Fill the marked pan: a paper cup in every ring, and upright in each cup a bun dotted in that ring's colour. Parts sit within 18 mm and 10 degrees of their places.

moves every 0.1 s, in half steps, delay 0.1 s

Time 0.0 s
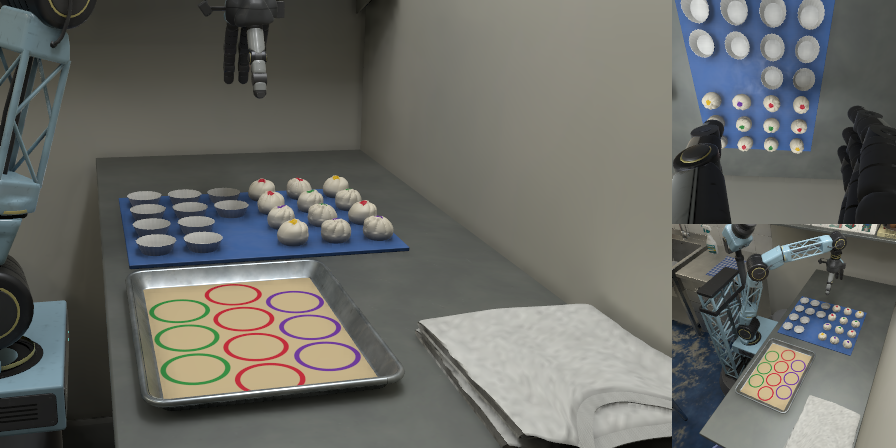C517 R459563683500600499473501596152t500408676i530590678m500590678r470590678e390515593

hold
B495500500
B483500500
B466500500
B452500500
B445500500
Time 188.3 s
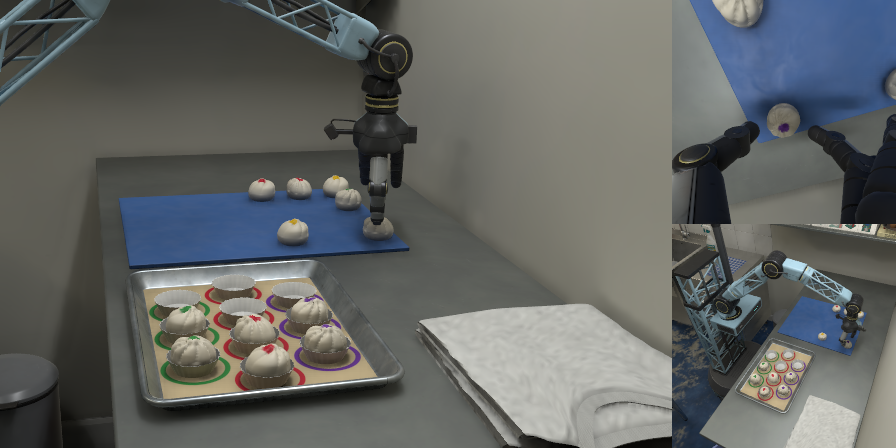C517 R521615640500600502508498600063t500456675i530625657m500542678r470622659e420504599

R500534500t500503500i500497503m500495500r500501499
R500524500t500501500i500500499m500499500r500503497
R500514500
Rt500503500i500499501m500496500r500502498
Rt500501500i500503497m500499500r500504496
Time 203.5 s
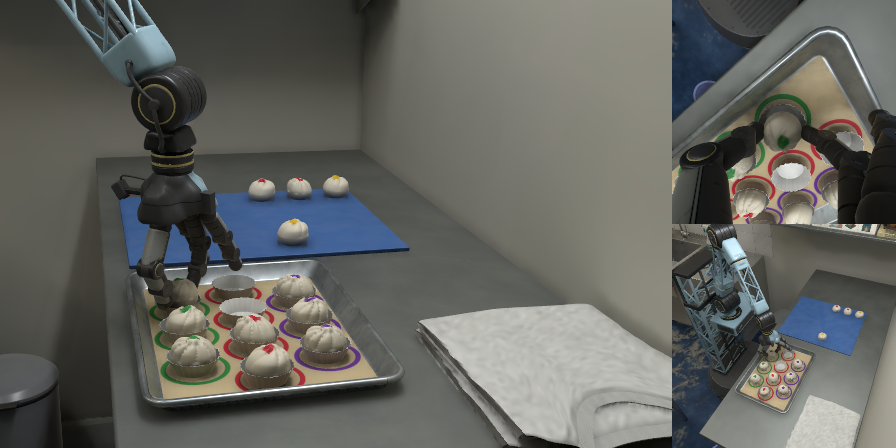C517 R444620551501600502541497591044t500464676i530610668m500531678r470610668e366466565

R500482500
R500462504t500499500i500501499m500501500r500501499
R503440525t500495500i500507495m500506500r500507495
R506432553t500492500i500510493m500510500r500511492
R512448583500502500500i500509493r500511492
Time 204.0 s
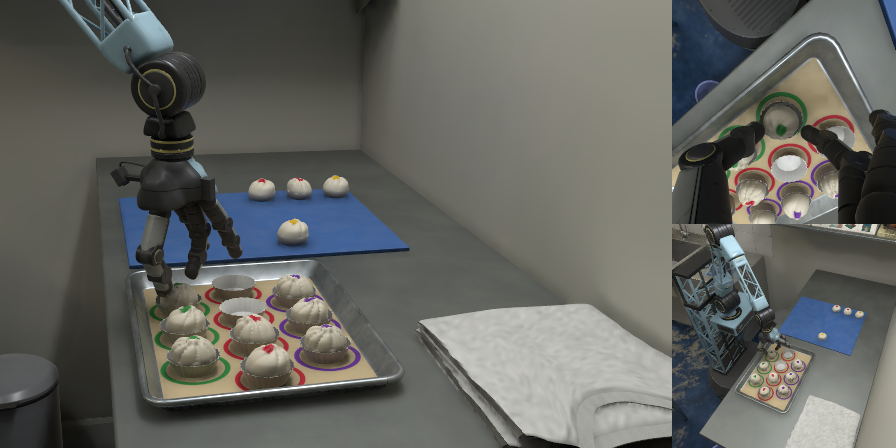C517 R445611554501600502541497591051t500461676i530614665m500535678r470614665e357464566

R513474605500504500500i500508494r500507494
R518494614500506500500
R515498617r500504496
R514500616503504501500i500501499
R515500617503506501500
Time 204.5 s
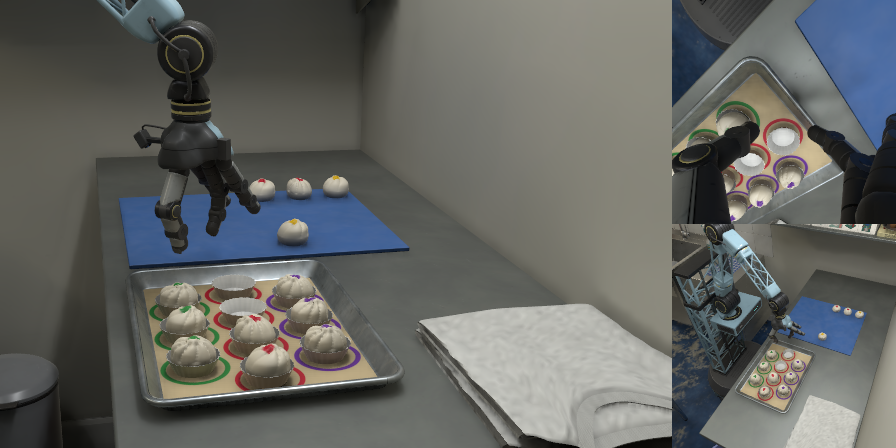C517 R448606581501600501544498590063t500455676i530624658m500542678r470621660e358464571

R517500616503506501500r500505496
R515500617502506499500r500503497
R516500615502506499500r500503497
R516500615502506499500r500501499
R516500615502508499500
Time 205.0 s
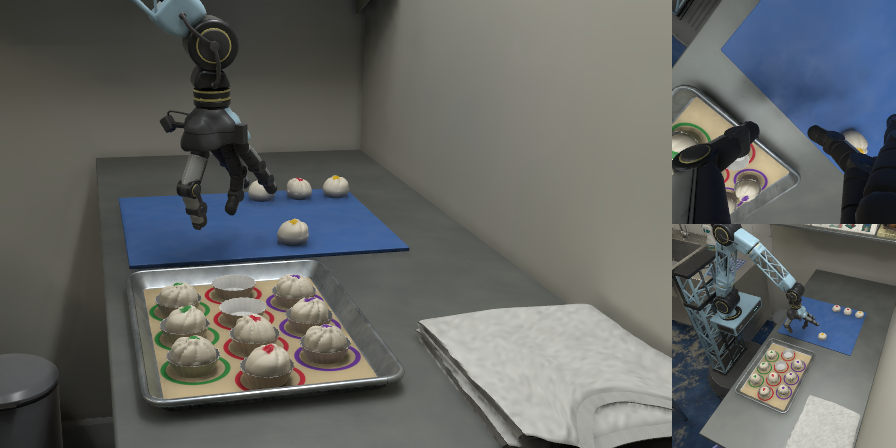C517 R452606610501600501550498587063t500455676i530624657m500542678r470624657e365466579

R514500616502508499500e530514548
R514500616502508499500e529516550
R514500616502506499500
R516500615502506499500
R516498615503506501500
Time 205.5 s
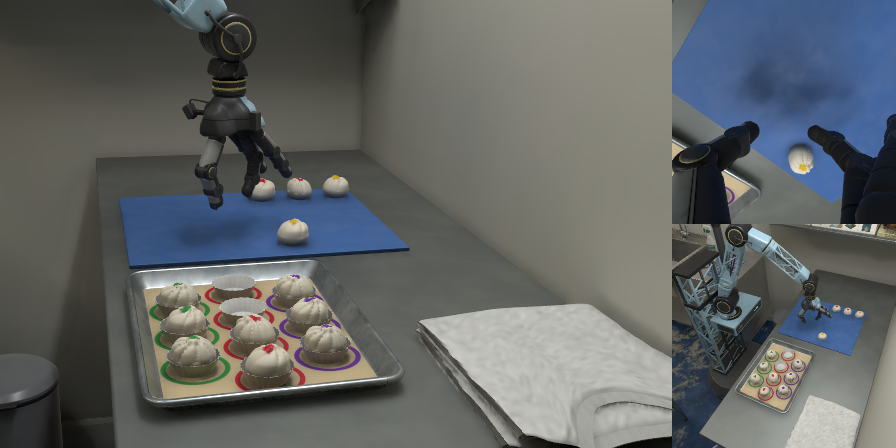C517 R455606639502600501555498583063t500455676i530624657m500542678r470625657e373471591

R514500616501508502500
R516500615500506500500
R516500615502506499500
R514500616502506499500
R514500616
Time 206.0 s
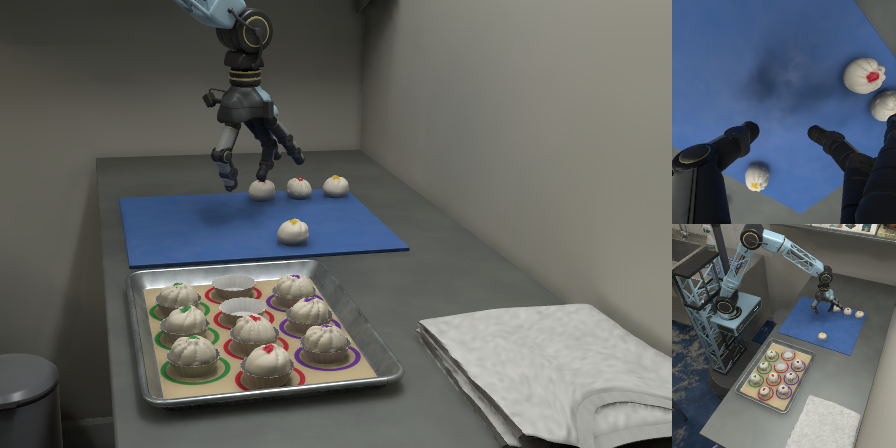C517 R459606669501600501560499580063t500455676i530625657m500542678r470625657e382479606

R514502616502504499500
R514504607502504499500e532540551
R513508594502504499500e534540543
R509510569e527532532
R506512544
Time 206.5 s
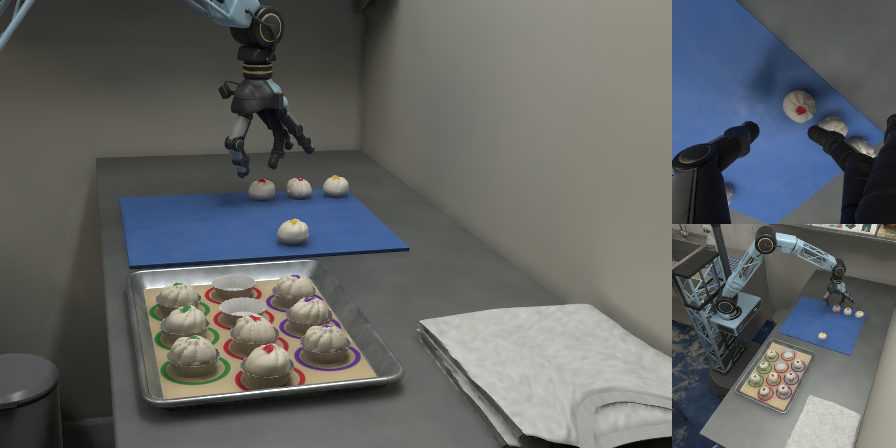C517 R462607695501600501563499577063t500455676i530625657m500542678r470625657e389489619

R503506519
R500502504
hold
hold
hold
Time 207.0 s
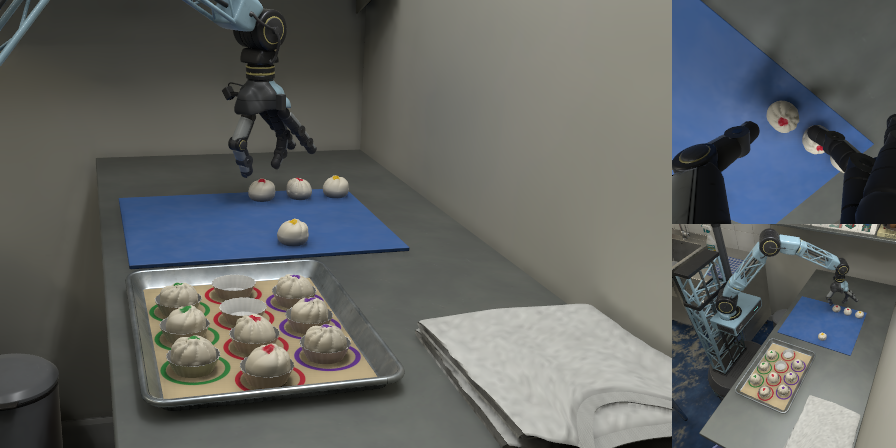C517 R462608699501600502563498577063t500455676i530625657m500542678r470625657e390490621

R502512499
R502524499
R500540500e516512501
R499544498t500502500m500499500e519512502
R499540498t500501500
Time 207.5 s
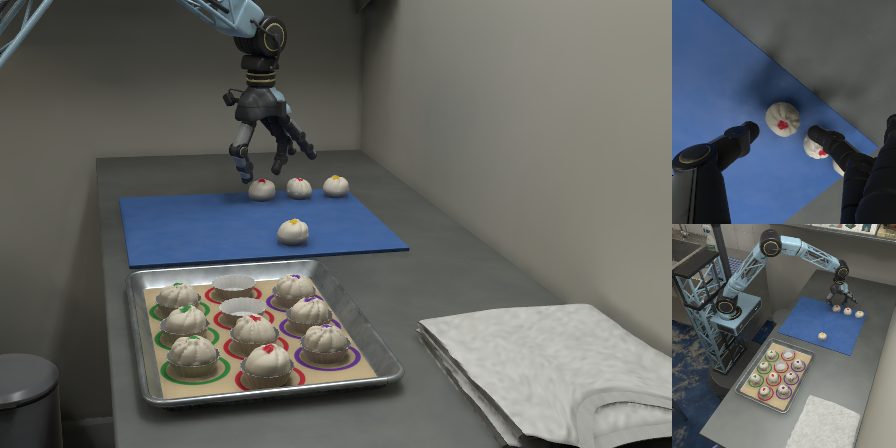C517 R462614699501600502563498577063t500455676i530625657m500542678r470625657e393492621

R500532500t500503500i500496503m500495500r500496504
R500522500t500501500i500501500m500499500r500499500
R502514499i500501499m500499500
R500506500t500504500i500498502m500496500r500498501
Rt500501500i500501499m500499500r500502499
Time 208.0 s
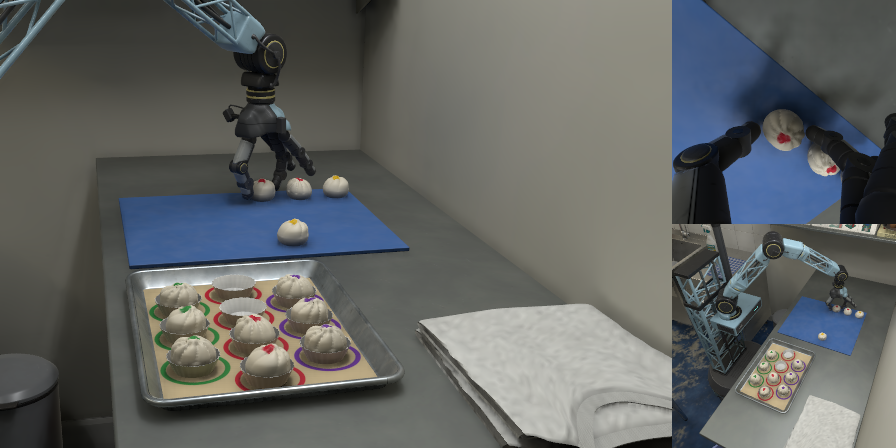C517 R463621699501600502563498577058t500457676i530624658m500539678r470623658e394494623

Rt500502500i500501500m500498500
Rt500503500i500497503m500496500r500496503
Ri500501499m500497500r500500499
Rt500506500m500495500r500501499
Rt500501500m500499500
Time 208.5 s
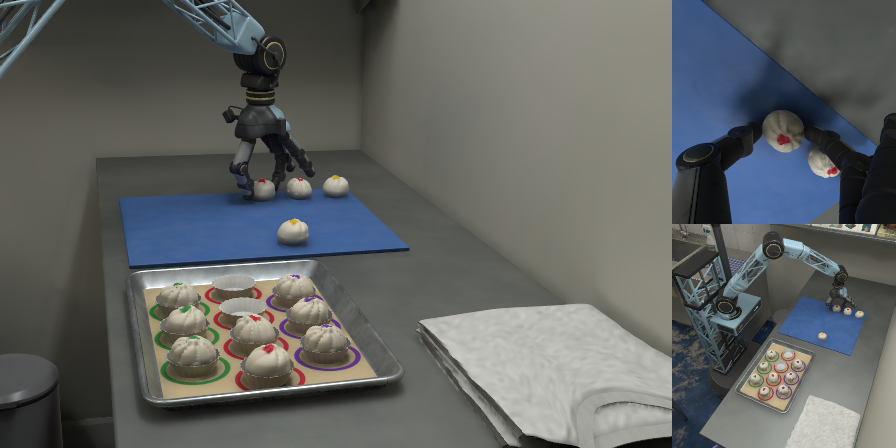C517 R463621699501600502563498577052t500460676i530622659m500535678r470622659e394494623

Rt500502499i500499501m500495499r500499502
Ri500494505r500493506
R499498498t500503499i500493506m500495499
R499490498t500503500i500492506
R500476500i500493505
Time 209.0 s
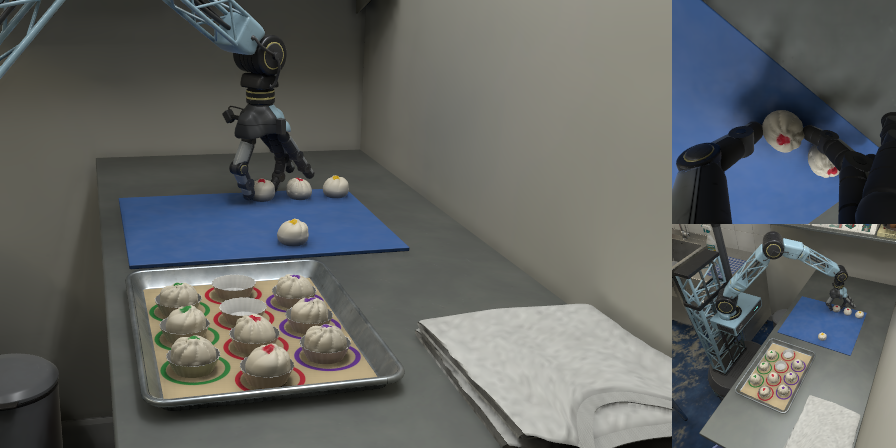C517 R462621699501600502563498577049t500461675i530618662m500534678r470615665e394494622

R500456500i500494504r500503498
R500442500i500496503
R499440498
R500450500
R500472500
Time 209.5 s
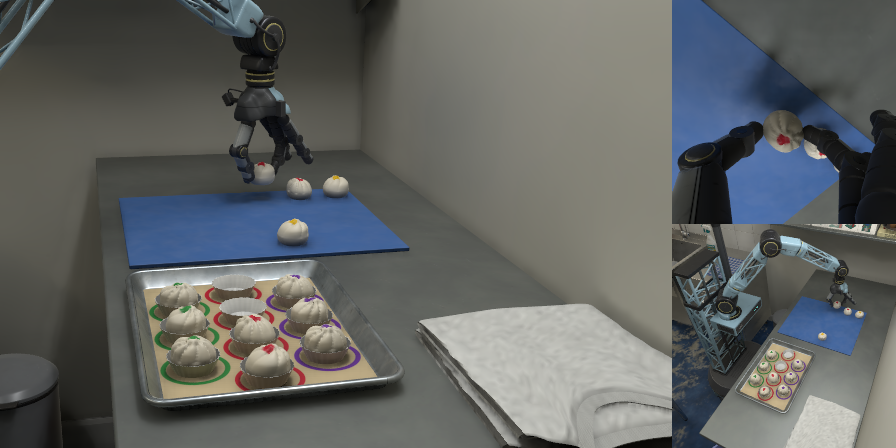C517 R462609699501600502563498577049t500462676i530611667m500534678r470616665e391490619

hold
hold
R500500482
R502500459500498500500
R503498425500496500500
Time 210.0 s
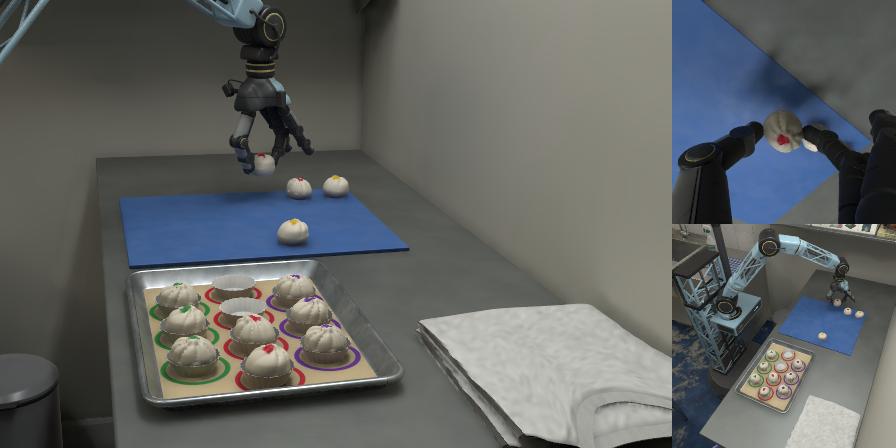C517 R462607697501600502563498578048t500462676i530611668m500534678r470616665e390488617

R505498400500492500500
R503498383500492500500t500503499i500499500m500496499
R505500378500490500500
R503500378500490500500
R505500378498488501500
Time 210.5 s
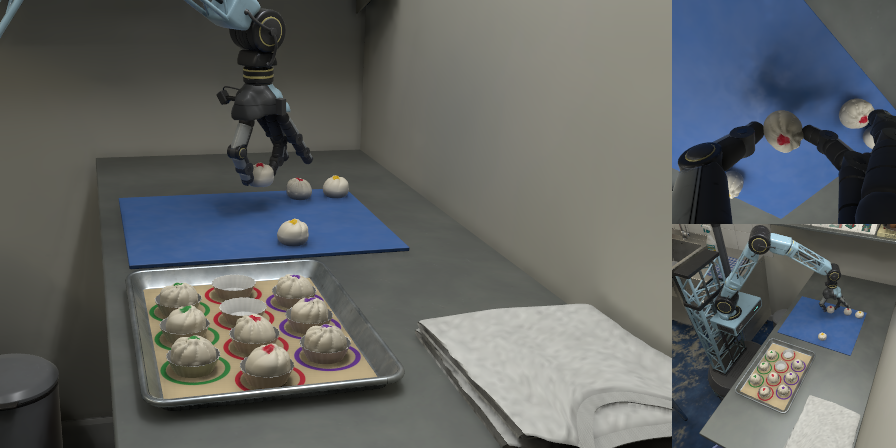C517 R464607671502600502557497582047t500462675i530610668m500533678r470616665e386479601

R505498378498488501500
R505498378498488501500t500502500
R503500378498486501500
R505498378498486501500
R505500378498486501500
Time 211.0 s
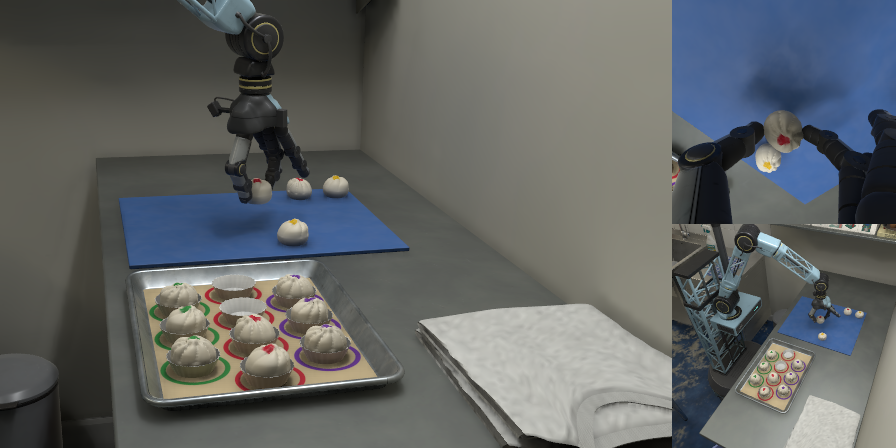C517 R465607640501600502547497588047t500462676i530610668m500533678r470616665e381473587

R505500378500486500500
R503500378499484498500
R503498378497484499500
R503498378498484501500
R505500378498486501500
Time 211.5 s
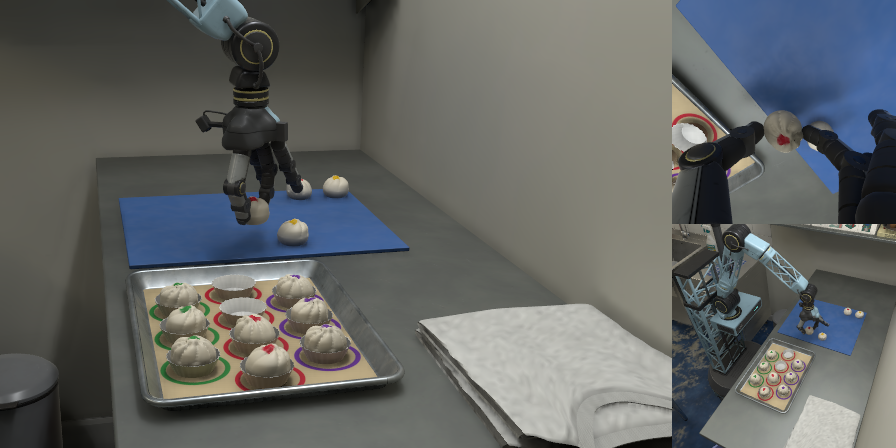C517 R466607609501600503535497594047t500462676i530610668m500533678r470616665e376469575

R505500378498488501500
R504498380497488499500
R504500380498488501500
R505500378498490501500
R505500378498490501500
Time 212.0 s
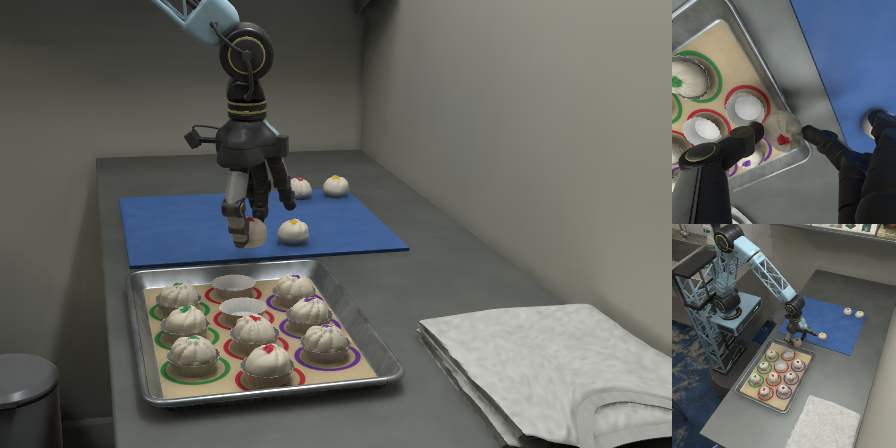C517 R467607576500600503523497597047t500463676i530610668m500533678r470616665e374468566

R504500380497490499500
R503506387499492498500
R504514398500494500500
R503528420498496501500
R502542445
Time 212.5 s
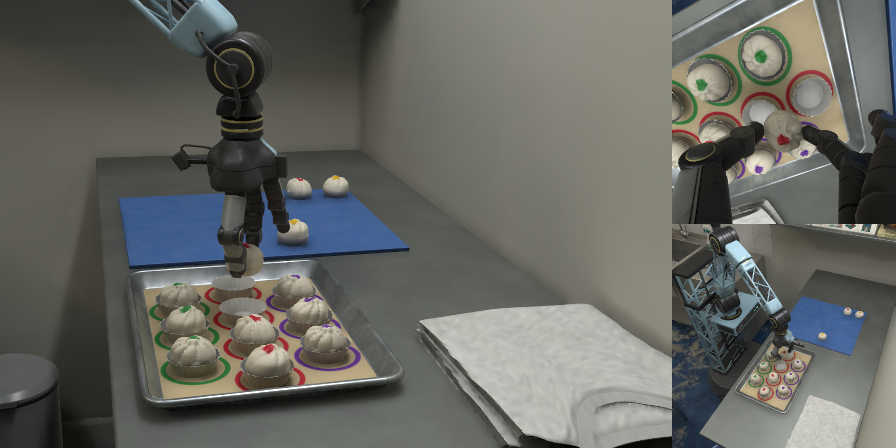C517 R468609551500600503517497599047t500463676i530610668m500533678r470616665e377470558

R500548473
R499544489
R501532497
R500522500
hold
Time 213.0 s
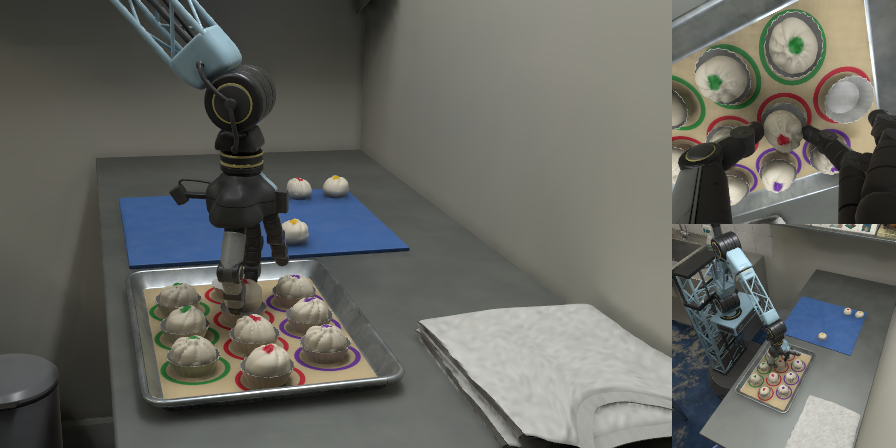C517 R469619545500600502516498599047t500463676i530610668m500533678r470616665e383472556

R498502501
hold
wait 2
R500502500m500498500
Rt500499500m500499500r500501500
Rm500501500r500501500
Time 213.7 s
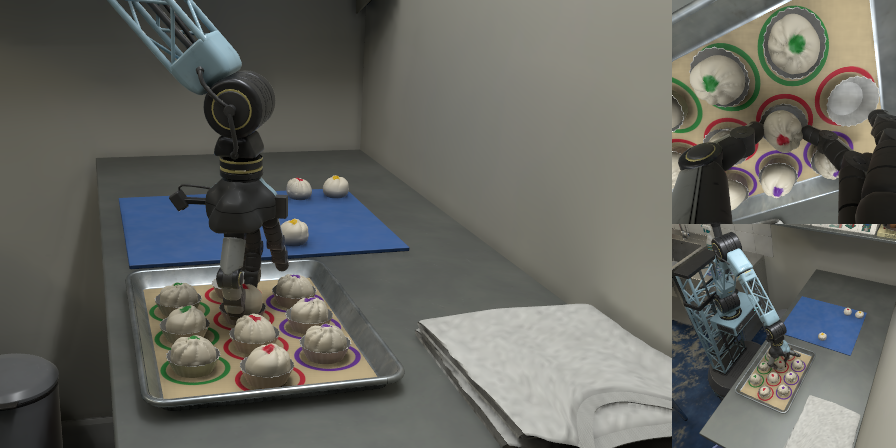C517 R469620545500600502516498599047t500462676i530610668m500533677r470616665e384472556

R500498500
R500482500
R500462504t500499500i500501499m500502500
R502440526t500495500i500508495m500506500r500504497
R506430553500502500500t500493500i500509494m500509501r500506495
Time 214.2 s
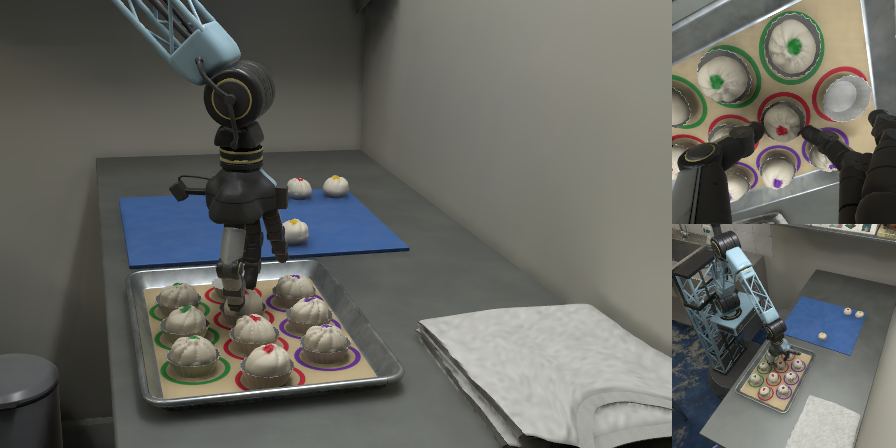C517 R469611548500600502517498599053t500460676i530614665m500536677r470617663e379471557

R508446585500504500500t500495500i500509493
R509472605500506500500t500497500i500507494r500505495
R510494615501508502500i500506495r500504496
R511500617501508502500
R511500617502510499500
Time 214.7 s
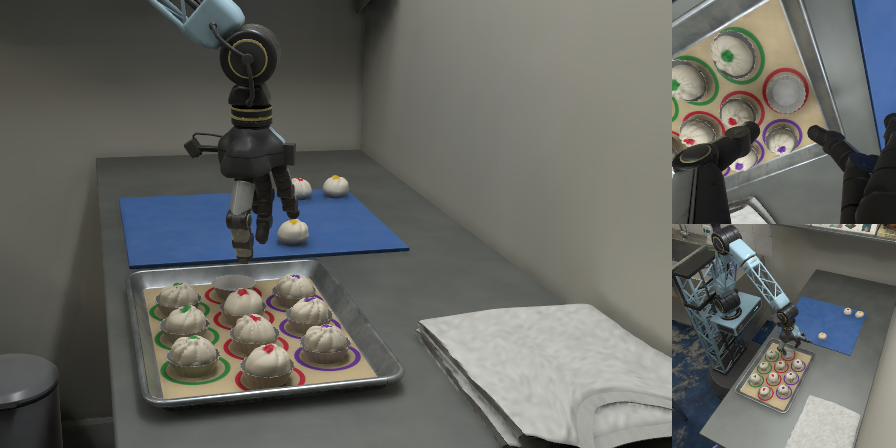C517 R471606572500600502522498597062t500456676i530624657m500542678r470620661e376469565

R512500616502510499500
R511498617502510499500
R511500615500510500500
R511500615502512499500
R510500615502512499500
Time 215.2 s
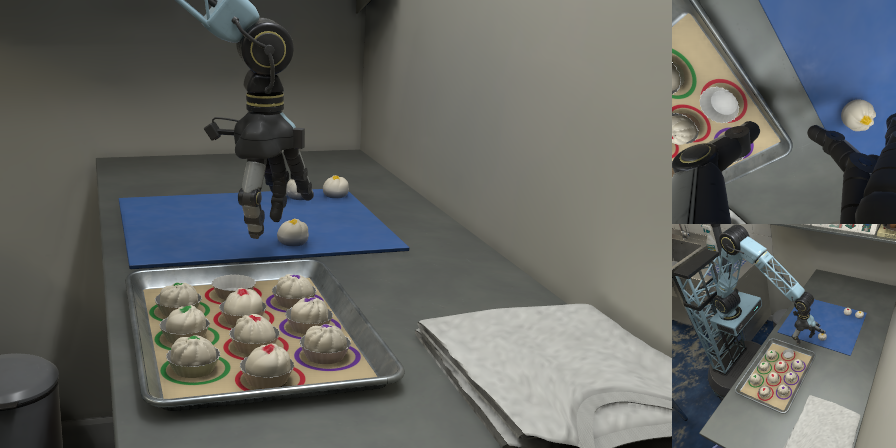C517 R474606604501600502533498594063t500456676i530624657m500542678r470620661e381471574

R511500617503512501500
R511500617501514502500
R512500616502514499500
R510500615502514499500
R510500615502514499500
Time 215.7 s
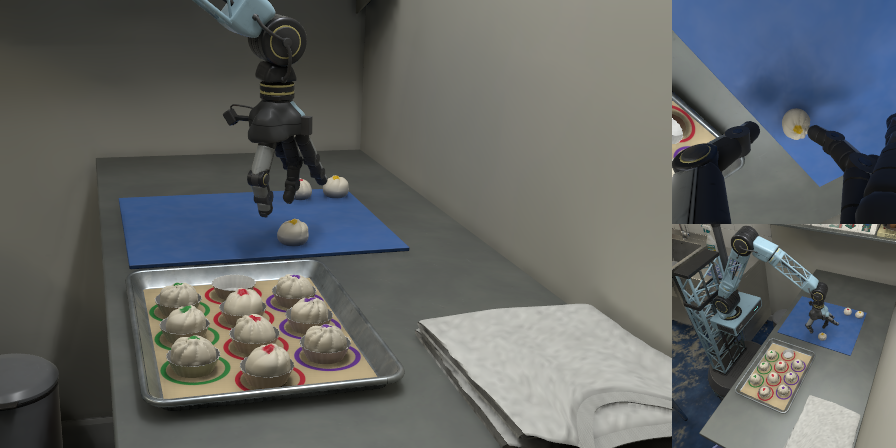C517 R476606631501600502543498590063t500456676i530624657m500542678r470620661e387475585

R510500615502514499500e522524558
R511500615502512499500
R510498615502512499500
R511500615500512500500
R510500615502512499500
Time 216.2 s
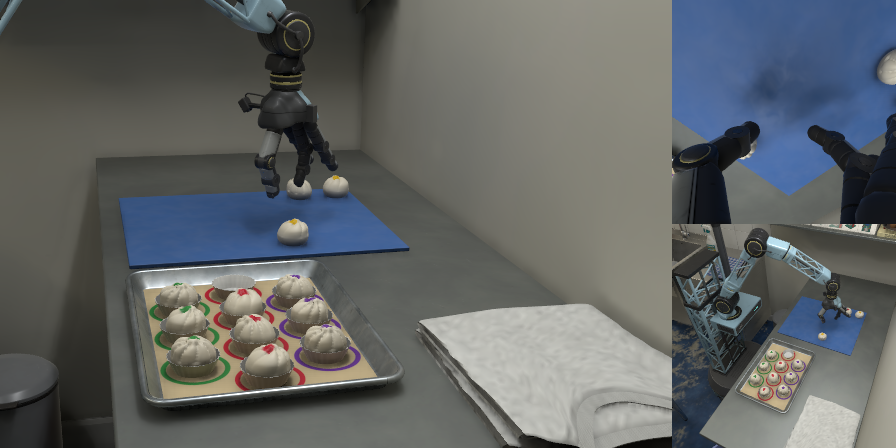C517 R479606660501600501553498585063t500456676i530624657m500542678r470620661e393483600

R510500615502510499500
R510500615502510499500
R510500615502508499500
R509502614502508499500
R510504607502508499500
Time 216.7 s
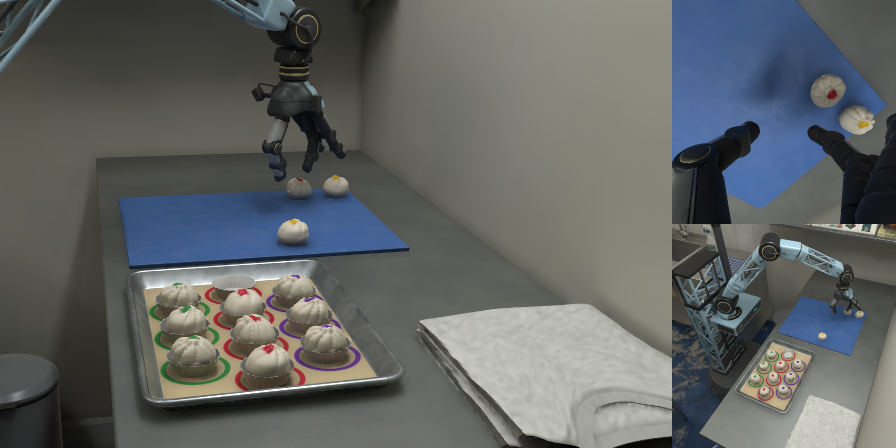C517 R481606689501600501561498580063t500456676i530624657m500542678r470620661e399494616

R509510596502506499500
R506512571500504500500
R505512542
R504506518502502499500
hold
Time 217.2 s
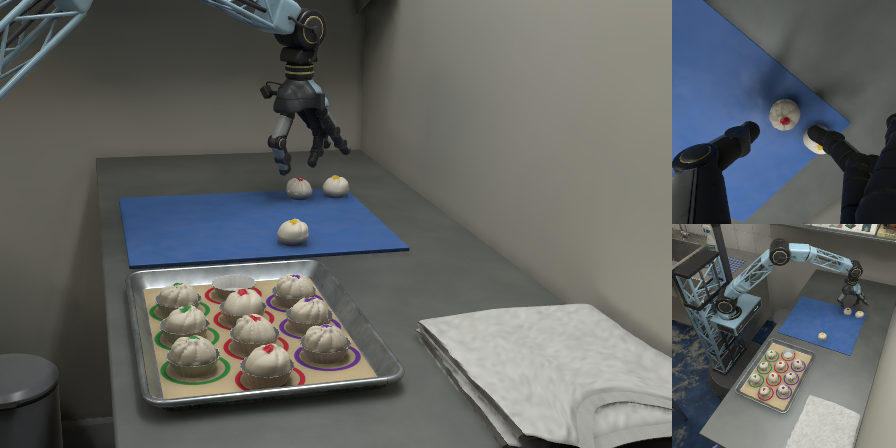C517 R482609705501600501564499577063t500456676i530624657m500542678r470620661e403503627

hold
hold
hold
R498512501
R498526501
R498540501
